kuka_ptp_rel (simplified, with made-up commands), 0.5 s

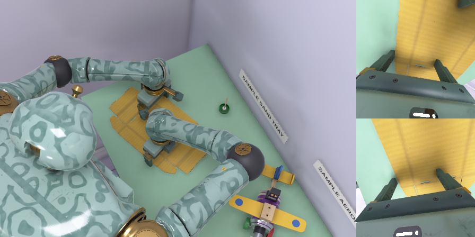R joints 89 13 -118 107 96 -76 31, 345 -26 13, 2 1 -100, 100 -2 2, 103. L joints 52 20 -63 89 93 -121 7, 454 97 13, -1 0 -100, -100 1 1, 103. Torso joints 414. Base. Camera -59 -370 1383, 35 25 -90, 64 -77 3

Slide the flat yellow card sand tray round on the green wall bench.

R: PTP_REL {A1 -0.70, A2 -0.50, A3 -0.05, A4 -1.68, A5 0.00, A6 0.26, A7 0.25}
R: GRIP(89.9)
L: PTP_REL {A1 -0.60, A2 -0.19, A3 -0.01, A4 -0.42, A5 -0.99, A6 0.76, A7 -1.79}
L: GRIP(90.9)
